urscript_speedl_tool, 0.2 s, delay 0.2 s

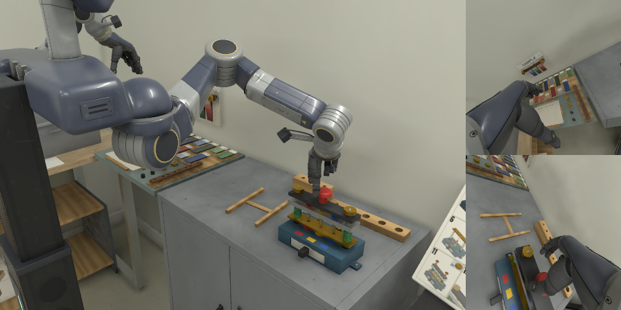R 205 480 892, 0 100 -1, 13 1 99, 60, tips 17 6 124, 24 82 126, 7 81 125, -10 40 66, -22 39 59. L -352 252 1255, 0 100 -1, -54 0 -84, 96, tips 15 12 123, 21 -106 124, 4 -106 125, -13 -107 122, -28 -104 102. Base. Camera 1555, -1 40 92, 100 2 0

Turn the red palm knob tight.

speedl(in_tool([-0.044, 0.034, 0.001, 0.00, 0.00, 0.00]), a=5) # right
rq_move(128) # right
set_thumb([-0.010, 0.004, -0.004]) # right
set_index([0.000, 0.000, 0.000]) # right
set_middle([0.000, 0.000, 0.000]) # right
set_ring([0.000, 0.000, 0.000]) # right
set_little([0.000, 0.000, 0.000]) # right
speedl(in_tool([0.000, -0.002, 0.001, 0.00, 0.00, 0.00]), a=5) # left
rq_move(0) # left
set_thumb([0.000, 0.000, 0.000]) # left
set_index([0.000, 0.000, 0.000]) # left
set_middle([0.000, 0.000, 0.000]) # left
set_ring([0.000, 0.000, 0.000]) # left
set_little([0.000, 0.000, 0.000]) # left
set_base([0.000, 0.000, 0.00])
